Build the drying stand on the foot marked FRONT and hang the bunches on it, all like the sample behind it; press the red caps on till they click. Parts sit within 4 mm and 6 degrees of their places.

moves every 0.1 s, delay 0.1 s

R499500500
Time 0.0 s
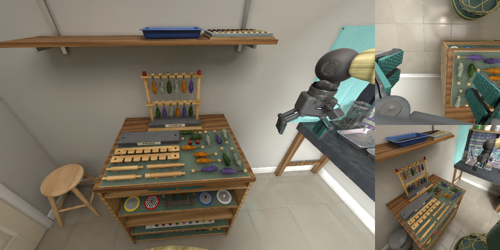C537 R598587351500600500403500523112e654505248

B500500505
B500500518
B500500535
R498500502 B500500550
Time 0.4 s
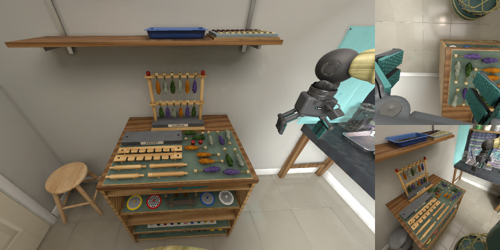C537 R598587351500600500403500523112e654505246

R497500502 B500500560
B500500565
B500500565
R499499500 B500500561
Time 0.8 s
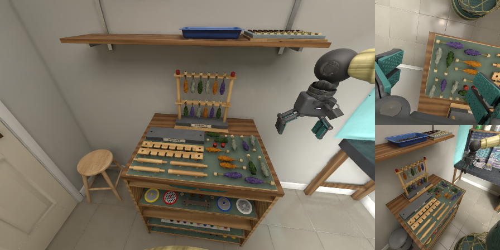C537 R598587351500600500403500523112e654504244

B500500550
R500499499 B500500534
R501499498 B500500518
R502499498
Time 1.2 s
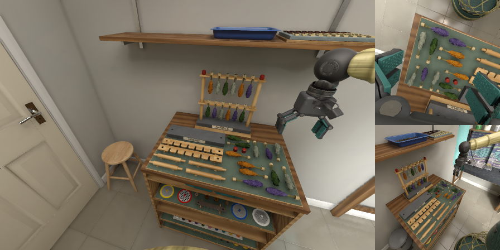C537 R598587351500600499403501523112e654504248

hold
R500500499
hold
hold
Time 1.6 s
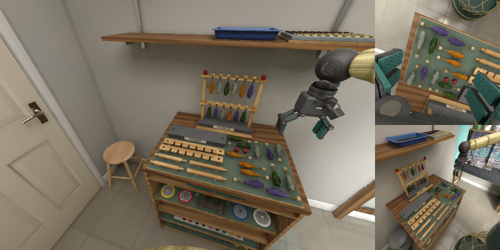C537 R598587351500600500403500523112e654505248

hold
R492504502501503500460
R482508504503506499460
R472513507504510498460
R464516509505513499460e480484521
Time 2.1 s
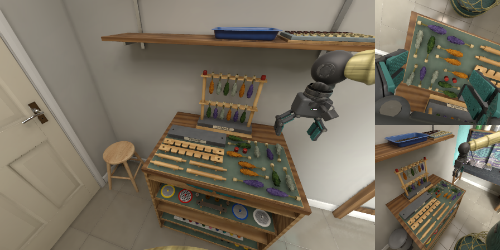C537 R593590352501600502404500529078e649500252

R458519510505515499467e475483527
R455522511505516499500e467479532
R453522512505517499500e461477534
R452522511505518500500e456478536
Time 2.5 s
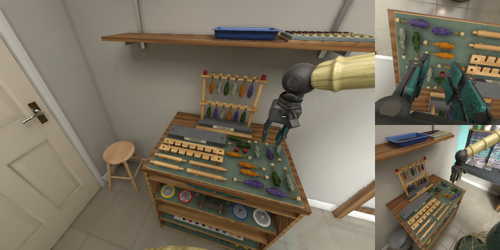C537 R578597357504600508412500547036e640494261

R452523511505518500500e453480537
R453523511504518500500e449483538
R453523511503518501500e447486538
R453522512502518501500e446490537
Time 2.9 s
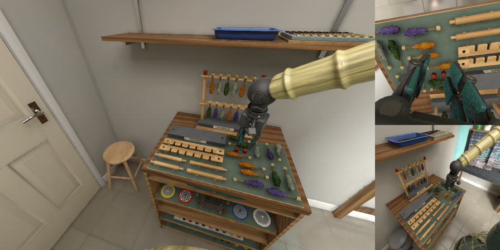C537 R558607362509599513428497569036e619485278

R453522512502518501500e445494535
R453522511502518502500e445498533
R453522511501518502500e447501532
R453521512500518502500e449505531
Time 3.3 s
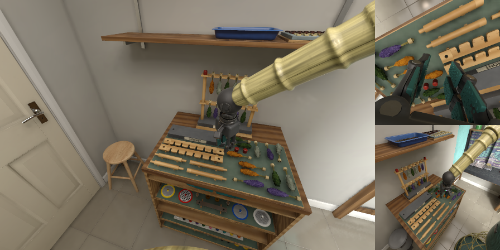C537 R538617367511599513449495586036e595482294

R453521512500518503500e451508529
R453521512500518503500e454511527
R453521512499518504500e456514525
R453520512499518504500e459516524
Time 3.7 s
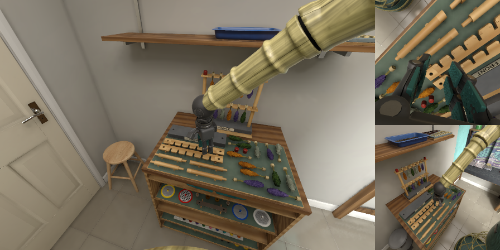C537 R518626373512599510475494597036e573485307

R452519513499518504500e462518523
R452519513499517505500e465520522
R453519513498517505500e467522520
R454518512498517505500e470522519
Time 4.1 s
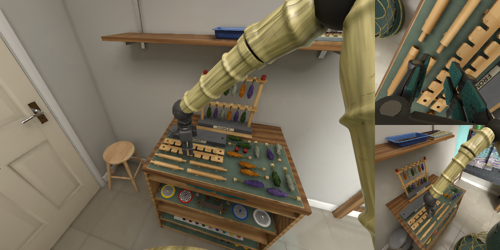C537 R497635379508600505502495600036e556494318

R459515511498515505500e475521516
R466512510498512504500e481517512
R477508506499508503500e487513508
R487504504500505502500e494507505
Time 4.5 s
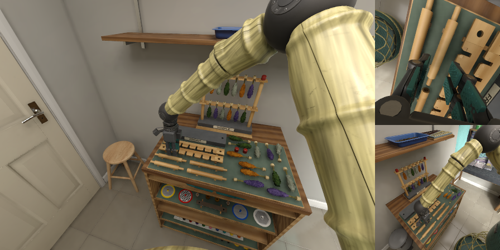C537 R479642384502600500525500597036e544503325

R494501502e498502502
hold
hold
hold
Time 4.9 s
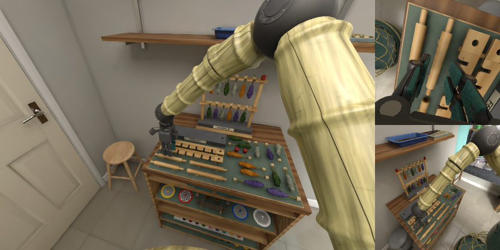C537 R475643385501600500529500596036e542505327

R501509500
R502519500
R501524500
R500524500
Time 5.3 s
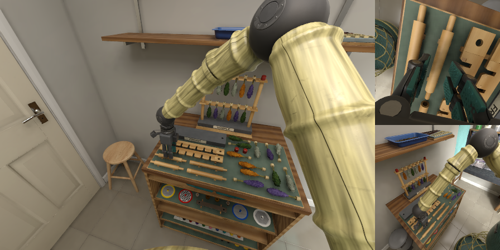C537 R476650385500600500529500596036e540508328

R500519500e496512507
R500513500
R500507500
R500503500
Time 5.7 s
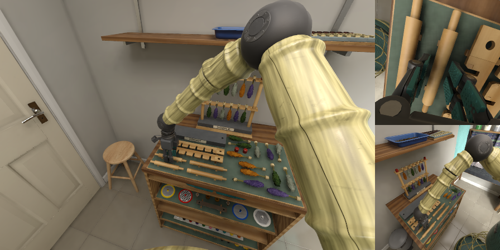C537 R476656385501600500529500596036e539511331

hold
R500500499
R500500499500500500474
hold
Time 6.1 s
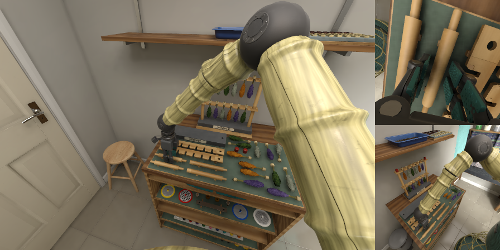C537 R476656385501600500529500596033e538512331

hold
hold
R500498500
R500491500
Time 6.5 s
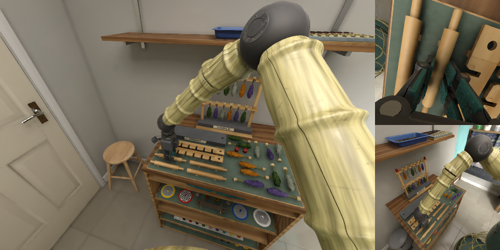C537 R476656385501600500529500596020e538512331

R500482500500500501500
R499477500501499505500
R498477501501498510500e535493498
R499479503502497514500e548498502
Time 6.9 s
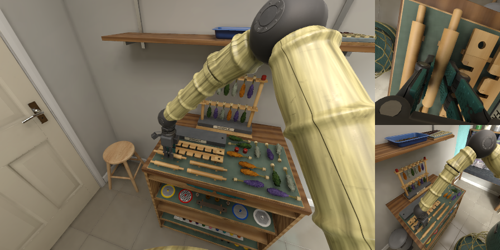C537 R475647385493600501527501596020e546507329

R499481504503497517500e555503502
R499482504504498519500
R498482504504499519500
R499482507505500519500
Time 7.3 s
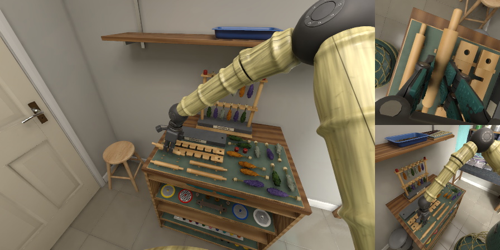C537 R474639387468594506524502597020e569509329

R500484508506500519500
R500485508506501518500
R500485509507503518500
R500486510507504518500
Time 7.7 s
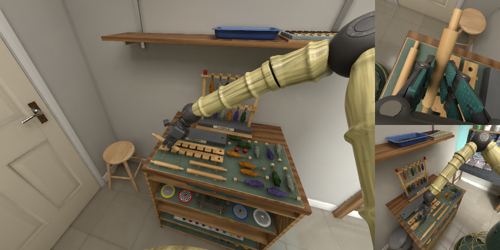C537 R474633390447583514525499597020e584514328

R501487512508505517500
R502489513508506516500
R501489513508507516500
R502489514509508516500
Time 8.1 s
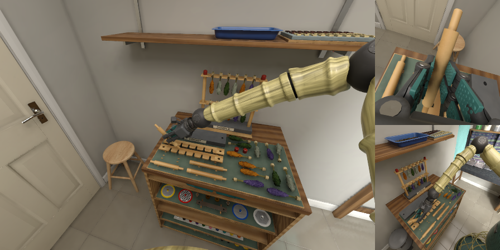C537 R475628395430565528533495594020e599522327

R503491515509509515500
R503492516508510514500e507510502
R502493516508510513500
R501494516509511512500
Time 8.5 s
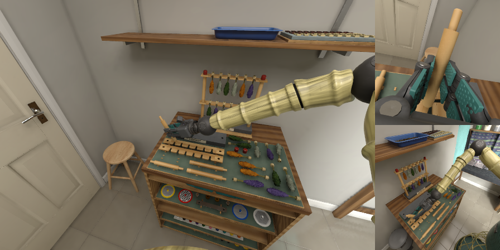C537 R476624402423544546547492588020e606529328

R502495517509513512500
R503496518508514511500
R503496519507514510500
R503498519507515510500e483508511
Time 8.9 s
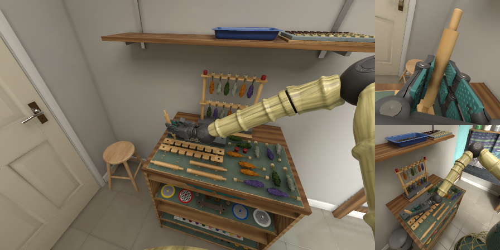C537 R477622410428525564564491576020e604532330

R502499519507516509500e480511513
R501499519507517508500e478514514
R501500519506517507500e477515514
R501501519505518506500e476516514
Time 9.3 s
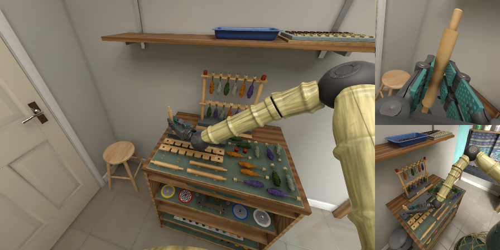C537 R479621418443509581581494558020e597537335

R500502518505518506500e475517514
R499503518504518505500
R499503518503519504500
R498504517502519503500
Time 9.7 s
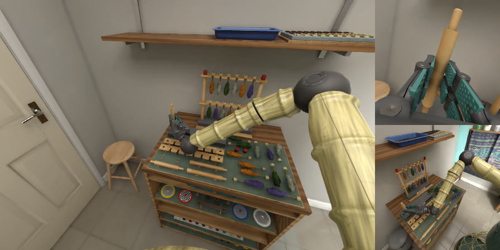C537 R479622426466499594594498534020e587544341

R497505516502519503500
R496505516501520502500
R495505515499520501500
R494506514498519500500e465515508
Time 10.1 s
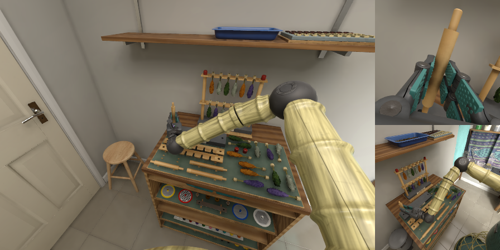C537 R479624433494496600600501506020e575552346

R494506512498518500500
R494505510498516500500
R494505508498514500500
R495503505498510499500
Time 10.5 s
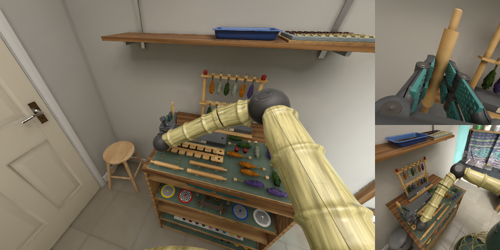C537 R477627438520499598598500480020e561559349

R497502503499505499500
R498500501499502500500
hold
hold
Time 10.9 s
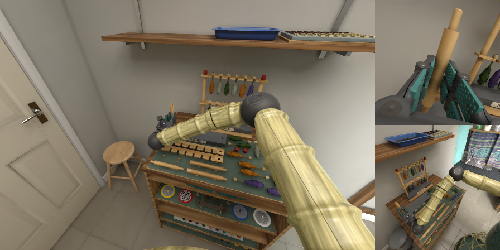C537 R476627440527501596596499473020e555563350

R500500500
hold
R500503500501500500500
R499506501
R499509501
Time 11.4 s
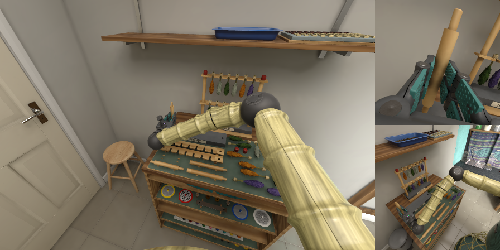C537 R476628440527500596596499473020e555563350

R500511500
R500514499
R500517500
R500516501
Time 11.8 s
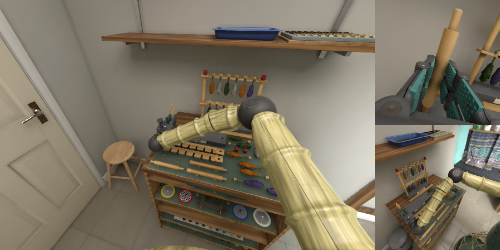C537 R475633440527500596596500473020e554567351

R500510500
hold
R500502499
R500501500
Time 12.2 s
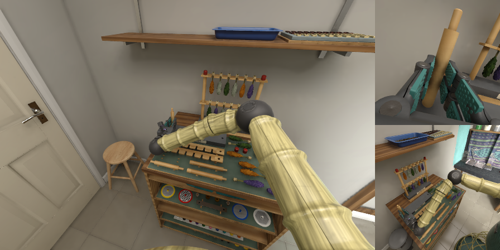C537 R475638440527500596596500473020e554570351

hold
hold
R500500500500500500517
hold
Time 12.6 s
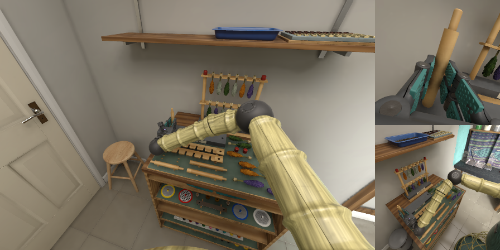C537 R475638440527500596596500473020e554570351

hold
hold
R499499495
R496499487
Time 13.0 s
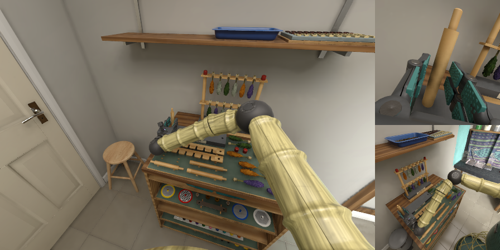C537 R475638439527500596596500473038e554570351

R494500478499500500505e498493499
R492500471498499499500
R492500472495497497500
R494500481490495495500
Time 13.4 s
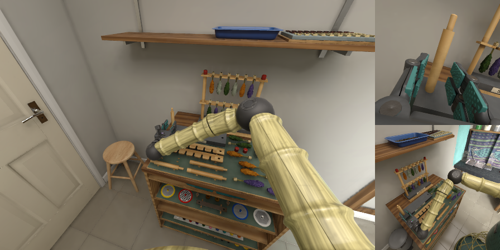C537 R473637429525502597597498475043e553567351

R497501487486493493500
R498500488485491492500
R498500487485491493500
R497501487486491493500
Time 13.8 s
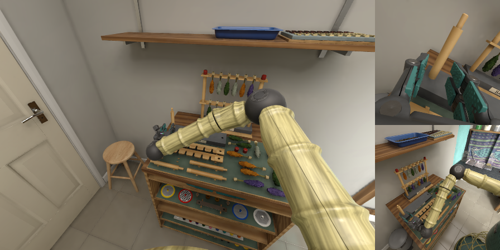C537 R471638423516519597598484488043e558559350

R498501487486491493500
R498501487486491493500
R499501486486491493500
R498501485486490493500
